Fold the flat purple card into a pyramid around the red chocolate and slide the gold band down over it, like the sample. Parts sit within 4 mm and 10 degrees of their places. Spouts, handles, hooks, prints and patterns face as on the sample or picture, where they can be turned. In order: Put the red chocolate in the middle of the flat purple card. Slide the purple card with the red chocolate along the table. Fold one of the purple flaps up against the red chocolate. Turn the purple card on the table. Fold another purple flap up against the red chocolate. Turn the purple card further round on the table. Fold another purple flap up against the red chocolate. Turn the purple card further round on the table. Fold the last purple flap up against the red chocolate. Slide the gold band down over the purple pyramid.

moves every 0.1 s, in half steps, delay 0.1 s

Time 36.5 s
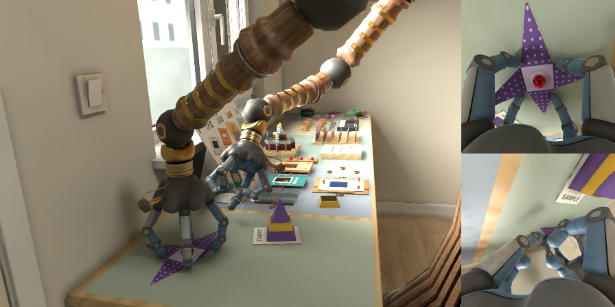C514 R494596492468579448459438433015t500500678i534500632m500534632r466500632e593521598 L469605450500600500401501485105t500562679i563503679m500438679r437497679e540478399

L504456502t500488500i488498500m500512500r512502500
L504460502t500487500i488499500m500512500r512501500
R504498502 L504472502500494500500t500487500i488500500m500513500r512500500
L502486501500474500500t500487500i488500500m500513500r512500500
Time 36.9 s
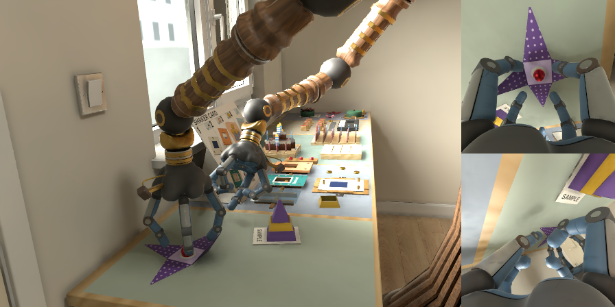C514 R494596492468579447459438433015t500500678i534500632m500534632r466500632e593521598 L469597450500600500401500485080t500549679i552500679m500449679r449500679e540473396

L502496501500450500500t500487500i488500500m500513500r513500500
L503500504500426500500t500494500i488500500m500512500r513500500e530562503
L504498502500410500500t500494500i495500500m500506500r506500500e536576504
L505500498500404500500i494500500m500505500r505500500
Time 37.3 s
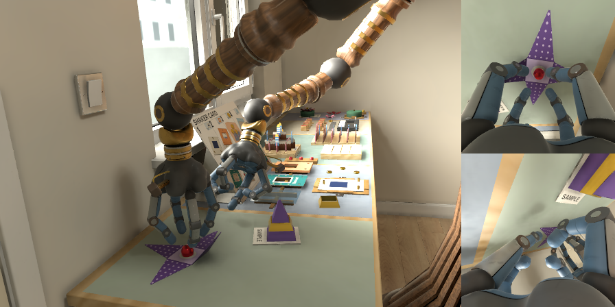C514 R494596492468579447459438433015t500500678i534500632m500534632r466500632e593521598 L468596451500600500413500451050t500534679i537500679m500465679r464500679e543478394

L502498501500402500500t500497499i496500499m500504499r504500499
L501498503500402500500t500499500i496500500m500502500r503500500
R502500501 L502498501498404499500e507524512
R499502497 L504498502498414499500
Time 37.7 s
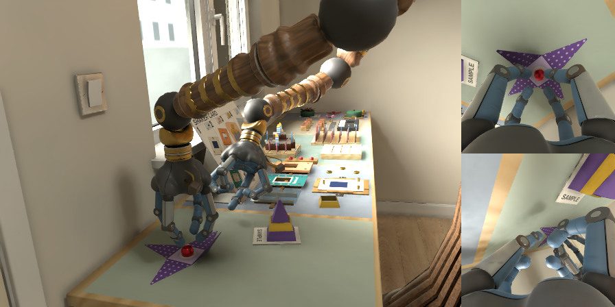C514 R494596492468579448459438433015t500500678i534500632m500534632r466500632e593521598 L468596450500600501469501405041t500530679i532500679m500470679r469500679e549487394

R497506492 L504498502500430500500
R494508488503502499500 L501504498506454496500
R493510486 L495508496516482490500
R493512483 L495514493523496484500
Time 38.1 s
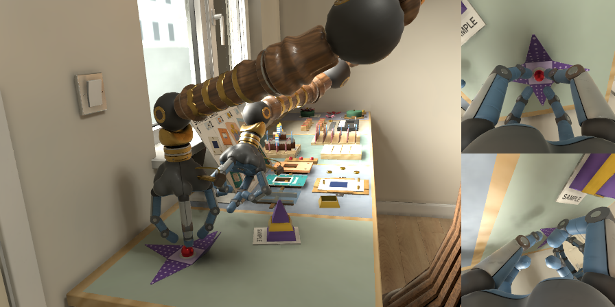C514 R493598490468579448458439433015t500500678i534500632m500534632r466500632e591520596 L469596450501600502521502402041t500531679i531500679m500469679r470500679e551492396

R493514483501500498500 L497518492528500483500
R492512485 L497518492528502483500
R492512485502500501500 L497518492527502484500
R493510486502500501500 L499516497521500488500
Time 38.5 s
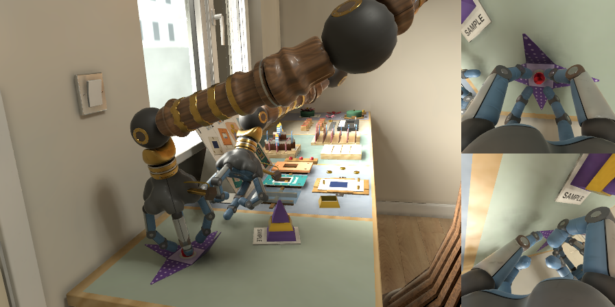C514 R491601486469580449457440432015t500500678i534500632m500534632r466500632e587519591 L467600449514597522524518405041t500531679i531500679m500470679r470500679e550495401

R494508488 L501514498512498493500
R497504492500500500500 L503508499506500496500
R499502497 L504508502
Lt500503501r499501500
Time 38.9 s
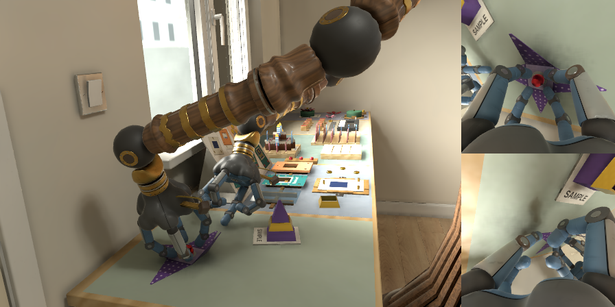C514 R489603483469581450457441432015t500500678i534500632m500534632r466500632e585517587 L467603448521592533525527407040t500529678i531500679m500470679r470499679e547496407

hold
Lr498502500
Lt500505502
Lr498503501
R494504499500496500500
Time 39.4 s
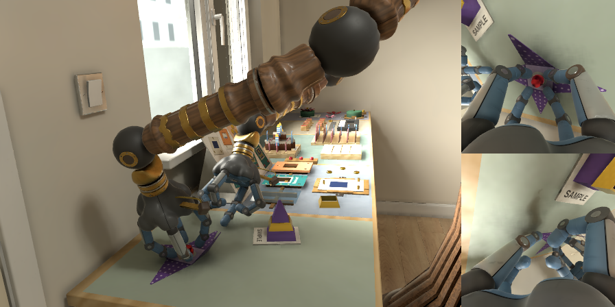C514 R489604483469581450457441432015t500500678i534500632m500534632r466500632e585517587 L467603448521592533525527407039t500528678i531500679m500470679r470499678e547496408

R482512496500492500500 Lt500506503
R481512493500492500500
R490508493 Lt500506503r497502501
R496502494
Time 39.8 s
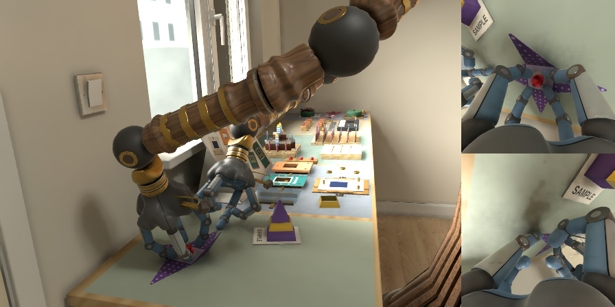C514 R485606482471581448460441430014t500501678i534500632m500534632r466500632e581515583 L467603448521592533525527407040t500529678i531500679m500470679r470500678e547496408

R497502492 Lt500507503
R497500492t500498502
R497500492497500501500 Lt500507503
R499502493491500505500t500497502 Lr497501501
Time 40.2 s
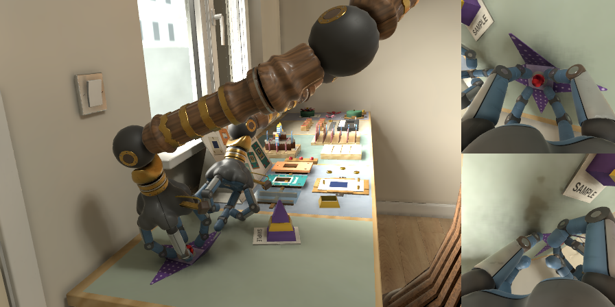C514 R485606481471581448460441430013t500502678i534500632m500534632r466500632e580514581 L467603448521592532525527407041t500530678i531500679m500470679r470501679e546496408

R503506495484500510500e514514507 Lt500507503r497500501
R504506497479500512500t500495502
R504504497476500513500t500497501
R505504498475500515500t500497501 Lt500507504r497499502
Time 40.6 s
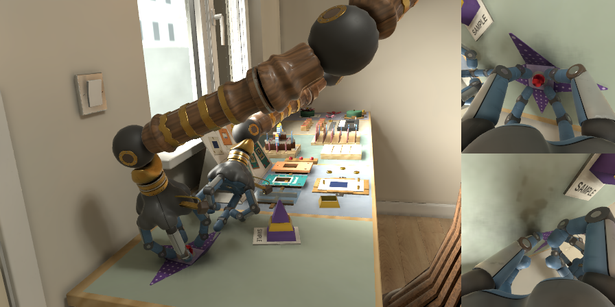C514 R484606481466572439464431437014t500500679i534500632m500534632r466500632e584517583 L467603448521592532525527407041t500531678i531500679m500470679r469502679e546496408

R505504498475500515500
R504498495478500514500
R504492495482500509500 Lr498499501
R503486495488500507500 Lr498498501
